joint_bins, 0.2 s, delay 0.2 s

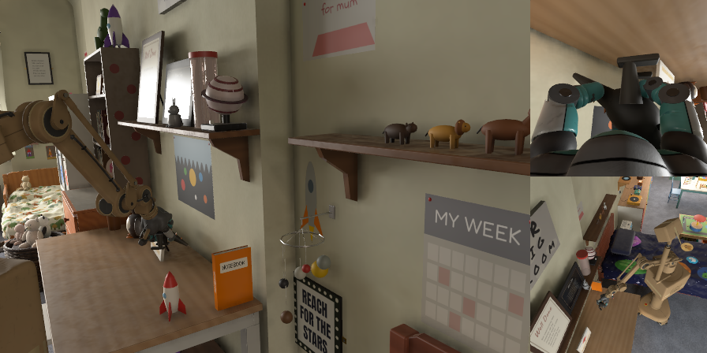R joints -83 74 140 0 52 -63, 123 797 927, 7 61 -79, -84 46 28, 51, tips 0 -33 117, 33 19 119, -32 18 118. Torso joints 262. Camera 838 -496 1391, -25 95 -18, 97 24 -4

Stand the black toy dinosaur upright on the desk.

128 128 128 128 128 128 68 128 128 128 128 128 128 128 128 128 113
